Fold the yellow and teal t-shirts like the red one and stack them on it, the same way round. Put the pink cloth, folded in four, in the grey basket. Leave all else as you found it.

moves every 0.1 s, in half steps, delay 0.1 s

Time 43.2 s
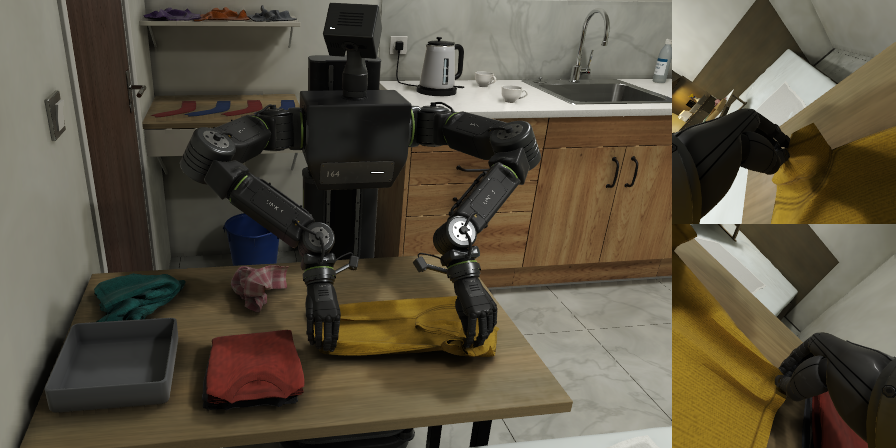C525 R502676490502599485515485402000t512538602i515550605m503548604r490543603l477545592e437602550 L568670486503599487472513595000t510457600i519453605m502452606r489460602l476457592e604600568

R498482513484500497500 L494468549488512496500
R499482515482500498500 L494472551489512498500
R497482516482500498500e487502506 L495476553487512498500
R498484518482500498500e489504504 L494478555487514498500e538488529
R498488518482500498500e489508504 L492484556487514498500e532492525
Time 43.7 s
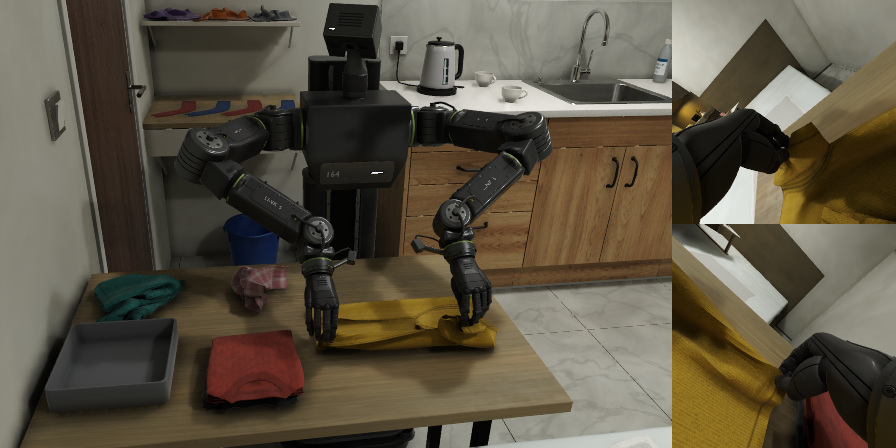C525 R501673492504596474514473405000t512538602i515550605m503548604r490543603l477545592e433602551 L567664495504597478480522595000t510456600i519453605m502452606r489460602l476457592e612596573

R498492518480500496500e489512504 L492490556487514498500e532492525
R496498518480500496500 L494500557487512498500
R497502522480500496500 L494508557486512496500
R497504522480500496500 L494514557484510497500
R497506522480500496500 L494518555485510499500
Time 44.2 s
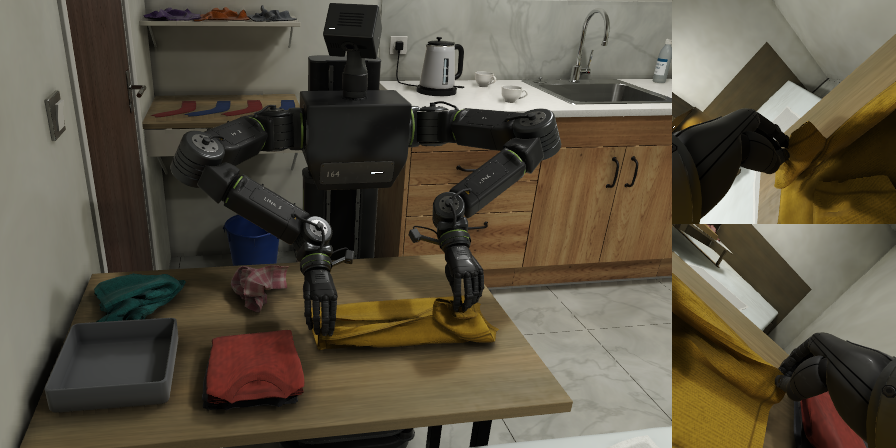C525 R501672495506592461514461409000t512538602i515550605m503548604r490543603l477545592e431605553 L566663506504595469489532594000t510456600i519453605m502452606r489460602l476457592e618595578

R496510520480500496500 L492522551485510499500
R498510518482500496500 L493528547487508500500
R498514518484500497500 L495532540489506500500e513528508
R499514515485500499500 L495534535491506499500
R498514511487500498500 L495532529492504501500
